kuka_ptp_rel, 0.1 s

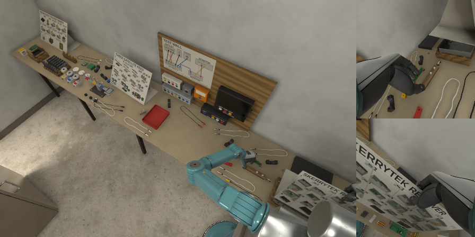R joints 84 50 -84 128 -120 88 -102, 398 -175 400, -18 1 -98, 98 -2 -18, 0, tips 16 42 122, 21 53 124, 5 55 124. L joints 16 54 -39 99 68 -41 0, 409 254 187, -12 -24 -96, -90 45 0, 32, tips 15 -24 124, 21 -70 126, 4 -70 125. Torso joints 521. Base. Camera -210 379 1418, 45 29 -84, 55 -83 1

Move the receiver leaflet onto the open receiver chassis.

R: PTP_REL {A1 -1.44, A2 0.11, A3 -0.88, A4 -0.40, A5 -1.74, A6 -1.14, A7 0.31}
L: GRIP(31.4)
